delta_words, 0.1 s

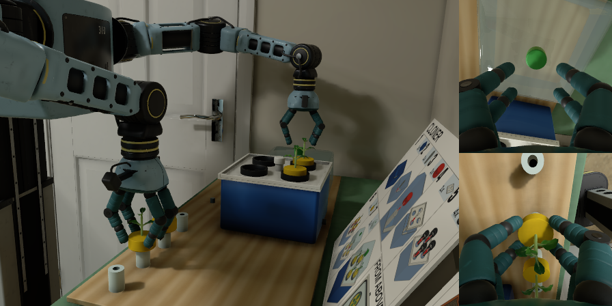R -140 292 651, 0 100 0, -94 0 33, 30, tips 18 -23 131, 19 24 131, -19 23 132, -19 -23 132. L 202 213 1123, 0 100 -1, 100 0 -8, 49, tips 18 32 131, 19 -33 131, -19 -33 131, -19 33 131. Base. Camera 1219, 1 22 97, 100 -3 0

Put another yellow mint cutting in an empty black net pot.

R up 1 close 16t500503499i500496500m500494498r500506498 L right 0 close 1t500500500i500500500m500500500r500500500 B500500500
